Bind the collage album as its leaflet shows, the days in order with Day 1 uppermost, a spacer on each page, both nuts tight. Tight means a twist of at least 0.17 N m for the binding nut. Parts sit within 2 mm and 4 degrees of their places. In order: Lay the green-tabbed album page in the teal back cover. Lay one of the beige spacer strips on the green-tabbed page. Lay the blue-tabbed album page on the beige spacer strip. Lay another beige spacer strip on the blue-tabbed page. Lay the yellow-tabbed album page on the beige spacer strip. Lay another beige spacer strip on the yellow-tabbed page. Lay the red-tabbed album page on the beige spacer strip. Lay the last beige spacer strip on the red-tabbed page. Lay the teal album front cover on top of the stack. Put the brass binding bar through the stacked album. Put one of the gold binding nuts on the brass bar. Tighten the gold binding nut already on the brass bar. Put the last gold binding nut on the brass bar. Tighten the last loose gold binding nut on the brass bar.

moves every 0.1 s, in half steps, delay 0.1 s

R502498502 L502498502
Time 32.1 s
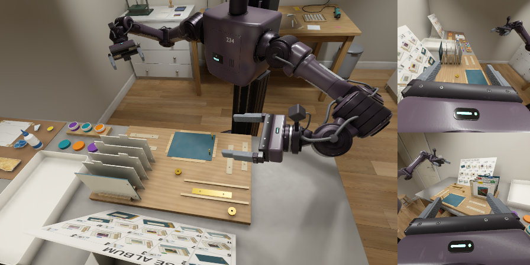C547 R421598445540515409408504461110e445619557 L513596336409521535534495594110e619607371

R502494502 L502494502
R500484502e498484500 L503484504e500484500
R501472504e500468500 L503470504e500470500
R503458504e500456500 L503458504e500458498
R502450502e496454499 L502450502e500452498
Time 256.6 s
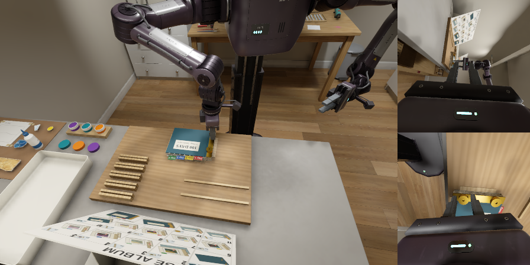C547 R504651385499600500521500402033e445549413 L609632395414500449500400500024e692563463

R498500502500424500500
R498500500500460500500
R498498500500476500500
R498498502500480498500
R498498502500480498500
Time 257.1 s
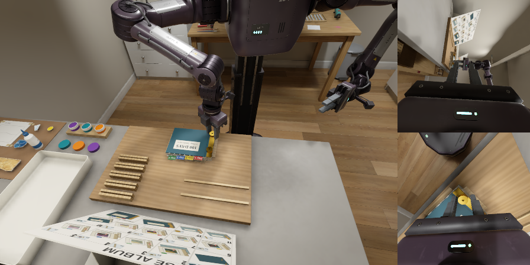C547 R504651385499600500569500427033e445548414 L609632395414500449500400500024e692563463

R500500502500478500500
R500500502500478500500
R498500502500480500500
R500500502500478500500e511484490
R505500503500478500500e533438475
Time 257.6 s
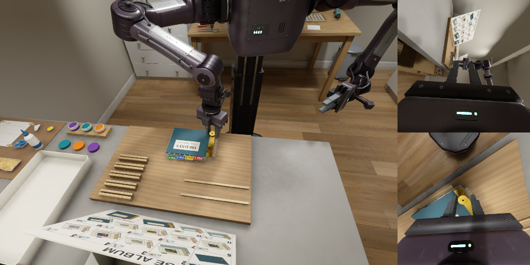C547 R504651385500600500582500443033e446547413 L609632395414500449500400500024e692563463

R500498502500484500500e539422476
R494496501
hold
hold
hold
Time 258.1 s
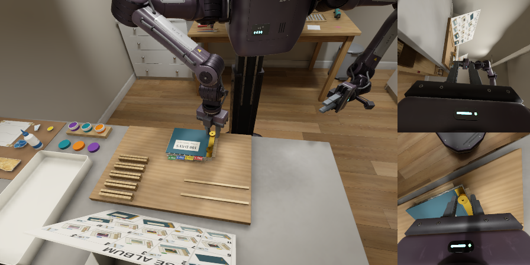C547 R504651385500600500587500451033e451537410 L609632395414500449500400500024e692563463

hold
R500498502500500500468
R500498502500502500500
R500500502500508500500e494512501
R498500502500522500500e488526504
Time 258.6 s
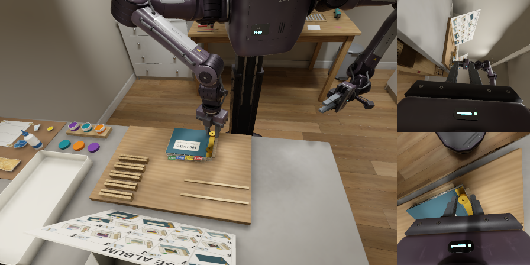C547 R504651385499600500586501449024e450538411 L609632395414500449500400500024e692563463

R502500500500558500500e477552509
R502500500498594500500e472568516
R500500500498612500500
R500500500498614500500
R500500500498612500500
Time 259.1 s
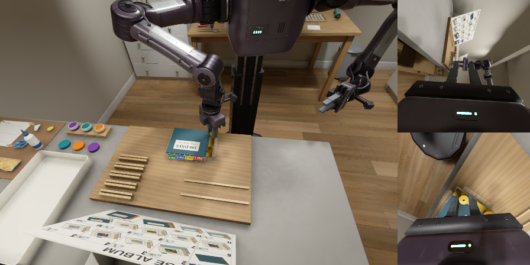C547 R504651385499600501530501405022e445549414 L609632395414500449500400500024e692563463

R500500500498612500500
R500500500498614500500e500508500
R500500500498614500500
R500500500498612500500
R500500500498612500500e500500500
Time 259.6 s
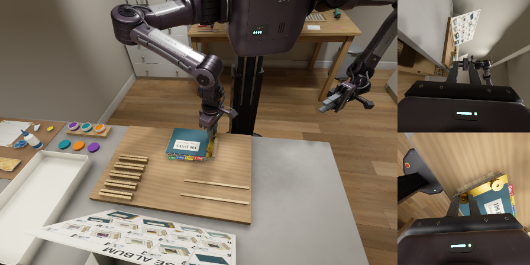C547 R504651385500600501430500428022e444552415 L609632395414500449500400500024e692563463

R502500502498612502500
R502500502498612502500
R502500502498614502500e500508498
R500500502498614500500
R500500502500612500500e500506500
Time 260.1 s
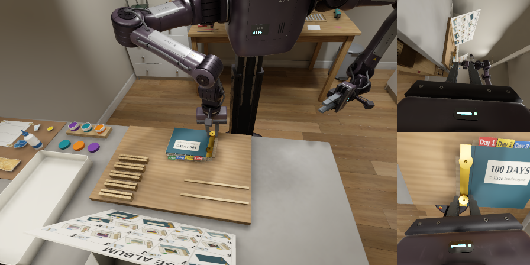C547 R504651385500600500404500527022e443554415 L609632395414500449500400500024e692563463

R502498502500612500500
R502498502500614502500
R502498502500614502500e503506495 Le500502502
R502498502500612500500
R502498502500614500500
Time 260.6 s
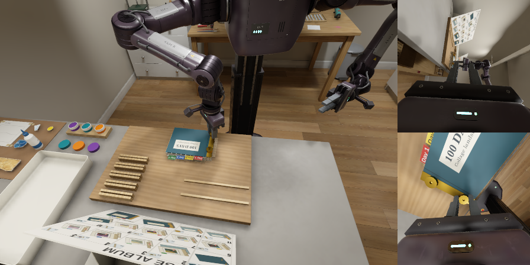C547 R504651385499600500477500597022e443556416 L609632395414500449500400500024e692563463

R502498502500614500500e501504496
R502498500500614500500
R502498500500614500500
R502498500498614500500
R502498500498614500500e502504498
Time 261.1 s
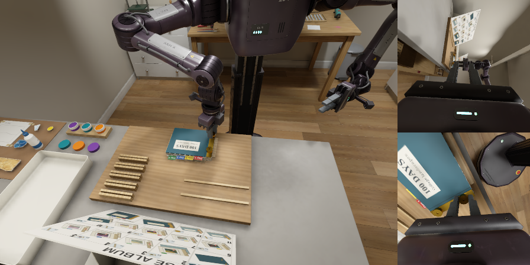C547 R504651385499600500574500567022e443558416 L609632395414500449500400500024e692563463

R502498500498610500500
R502498500498588500500
R502498500500562500500
R502498500500542500500
R502498500498526500500
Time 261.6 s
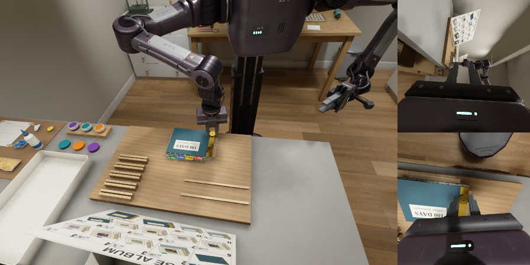C547 R504651385500600501600501494022e443559417 L609632395414500449500400500024e692563463

R502498500498516500500
R502498500498512500500
hold
hold
R502498500500502500518
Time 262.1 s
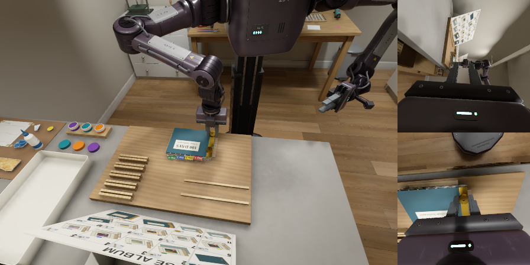C547 R504651385499600500598501482022e443560417 L609632395414500449500400500024e692563463

hold
hold
hold
hold
hold
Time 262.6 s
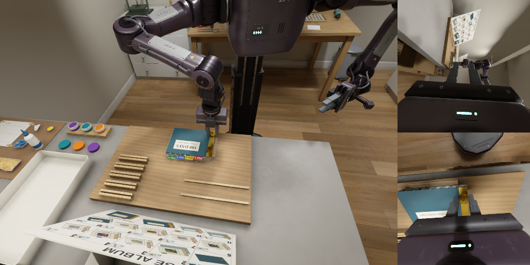C547 R504651385499600500598501482038e443559416 L609632395414500449500400500024e692563463

R498498502500498500500
R499494504500486498500
R496486503500470498500e498486502
R494474501500446500500e499470496
R487466496498424502500e502456500
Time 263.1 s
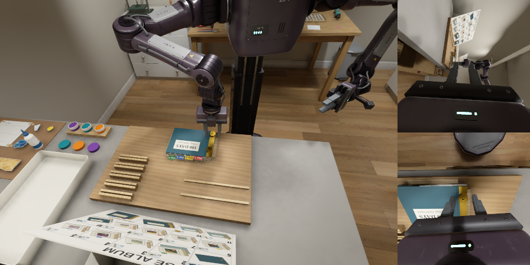C547 R504649385500600500600500498040e442556417 L609632395414500449500400500024e692563463

R457468480495422507500e492458515
R424472462491428511500
R404476451490432514500
R396480446488436514500
R391480444488436514500
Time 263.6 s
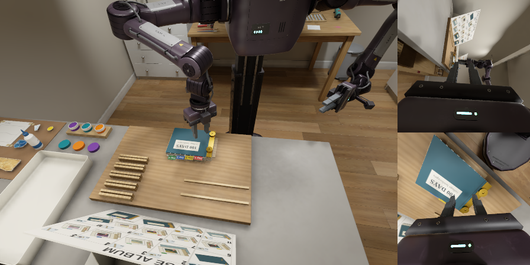C547 R487641375493599491578511562040e437551427 L609632395414500449500400500024e692563463

R393478444486436516500
R402478445486438514500
R408480450488442514500
R419482455488448514500
R432484461489456512500
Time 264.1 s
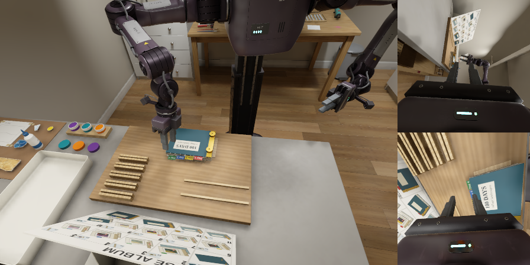C547 R460636360490596475530527592040e431554442 L609632395414500449500400500024e692563463

R446486471493466507500
R459490477495474507500
R472492486495482505500
R485494494496488503500
R494496497
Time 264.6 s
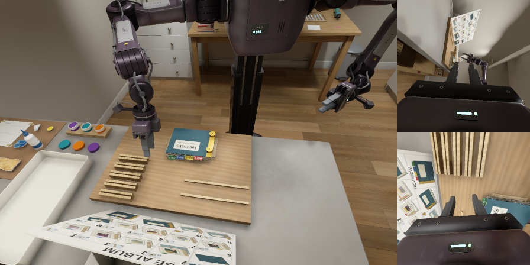C547 R447633353492594467503533594040e431555445 L609632395414500449500400500024e692563463

hold
hold
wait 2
R503498504
hold
R503498504
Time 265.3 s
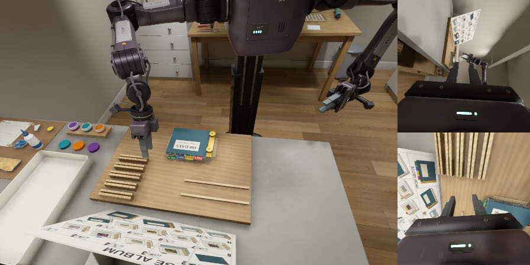C547 R447633353492594467502533594040e431555445 L609632395414500449500400500024e692563463

hold
hold
hold
hold
hold
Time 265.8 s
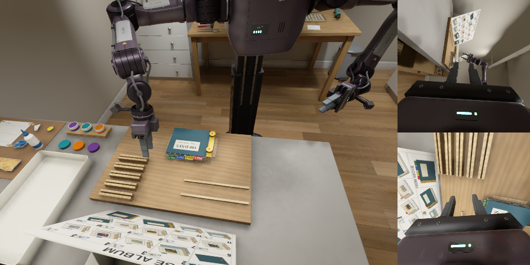C547 R447633353492594467502533594040e431555445 L609632395414500449500400500024e692563463

hold
hold
hold
hold
hold
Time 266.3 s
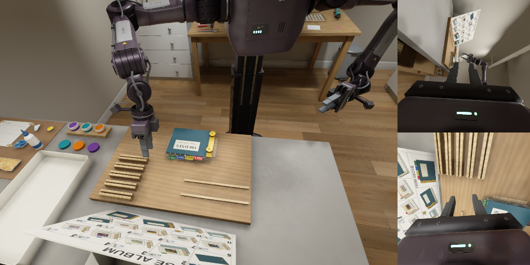C547 R447633353492594467502533594040e430555445 L609632395414500449500400500024e692563463

done
